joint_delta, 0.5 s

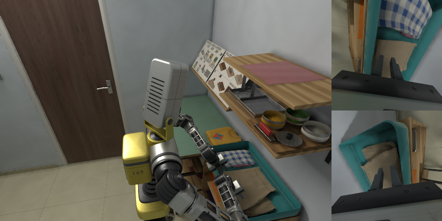R joints 57 34 -94 113 20 -78 0, 435 -93 864, 57 0 -82, -82 0 -57, 20. L joints 52 34 -89 114 18 -80 -4, 431 94 869, 57 0 -82, 82 0 57, 20. Torso joints 483. Base. Camera -12 -647 1826, 11 84 -53, 99 -16 -5

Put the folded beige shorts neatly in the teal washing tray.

R506505505517508486499500 L505503505516508486499500 B500500500
